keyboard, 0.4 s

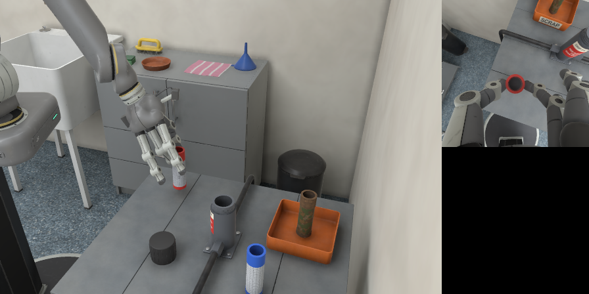R -120 560 894, 50 87 -3, -4 -1 -100, 30, tips 0 -28 175, 30 96 175, 0 25 177, -30 96 176. Camera 696, 0 52 85, 100 0 0

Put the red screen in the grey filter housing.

> d2 r6 s1 e1 x15
